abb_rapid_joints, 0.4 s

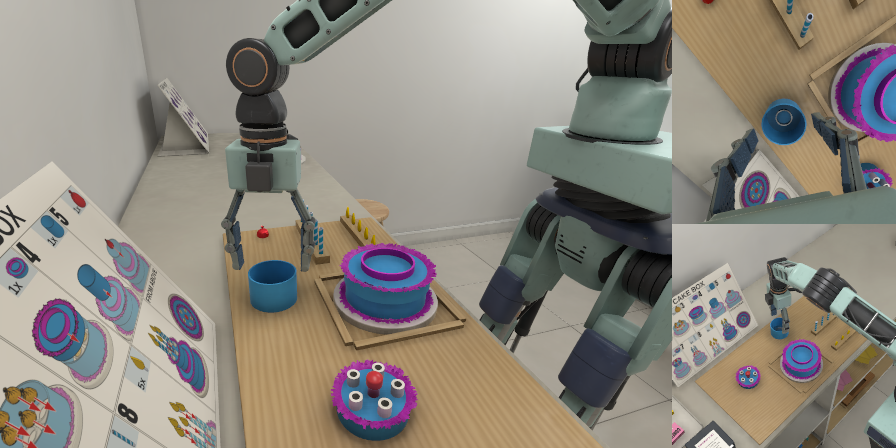R joints -18 63 -37 74 41 56 83, 635 -33 85, 0 0 -100, -94 34 1, 94. Torso joints 427. Base. Camera 708 508 383, -29 -87 -40, -95 31 2
MoveAbsJ [-18.0,63.2,-37.2,74.1,40.7,56.2,83.2], vmax, fine, tool0;
g_MoveTo 94.0;
Set_torso [426.7];
Set_base [0.0,0.0,0.0];

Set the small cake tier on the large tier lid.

MoveAbsJ [-18.0,64.6,-36.7,74.3,41.3,54.2,83.5], vmax, fine, tool0;
g_MoveTo 90.9;
